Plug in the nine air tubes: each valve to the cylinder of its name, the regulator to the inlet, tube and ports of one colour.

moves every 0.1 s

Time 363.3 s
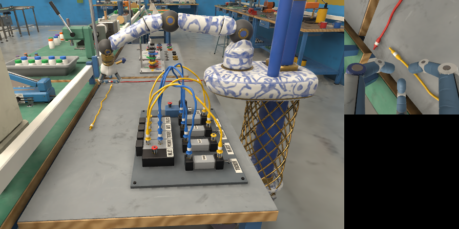C527 R412615586488585551511553416029t500477633i520511632m480511633e496536558

B500485500
hold
hold
hold
hold
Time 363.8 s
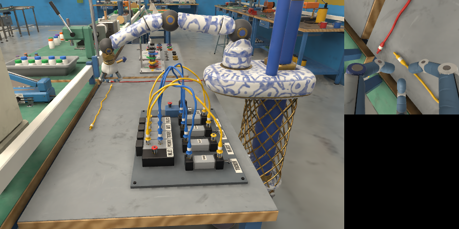C527 R411615589488585552511553416029t500477633i520511632m480511633e496536562

hold
hold
R495508510
R490517518
R491523520
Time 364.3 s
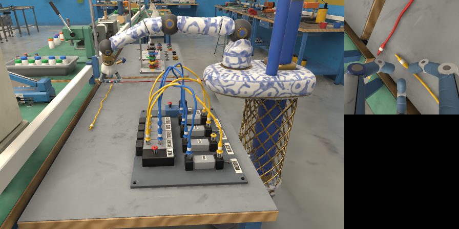C527 R410618593488585552511553416029t500477633i520511632m480511633e495542563

R495522514500499500500
R498519507
R499516502
R499511500
R500507500
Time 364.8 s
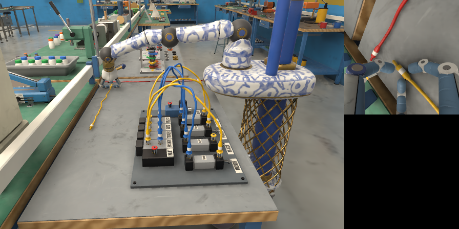C527 R408627597488585551511553416029t500477633i520510632m480511633e495556563

R500506500
Rt500504499i499501501m503499500
Rt500506500i497501502m504499501
Ri497501502m504499501
R498504501501500501500t500504500i496501501m504499500
